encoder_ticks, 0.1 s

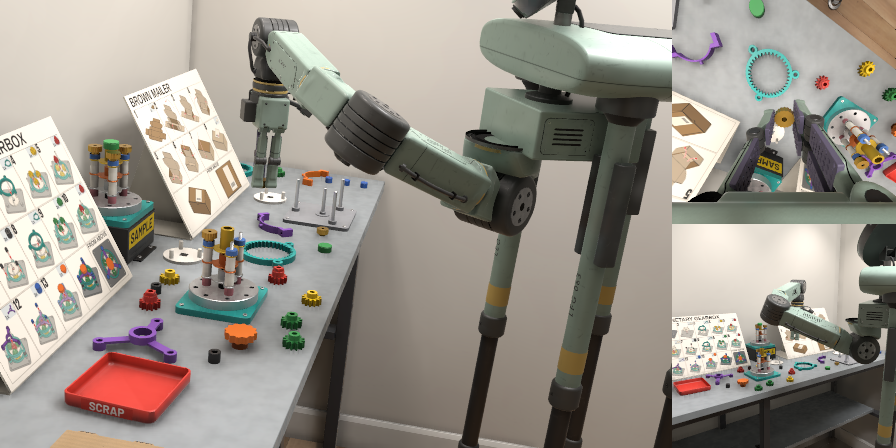R joints -32 111 70 110 64 101 92, 591 -200 170, 2 1 -100, -5 100 1, 23. Torso joints 577. Base. Camera 951 1309 600, -30 -90 -31, -95 29 10
1688,3310,2840,3304,2774,3194,3095,23,577,0,0,2048

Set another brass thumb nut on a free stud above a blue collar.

1638,3316,2839,3314,2774,3190,3034,18,577,0,0,2048
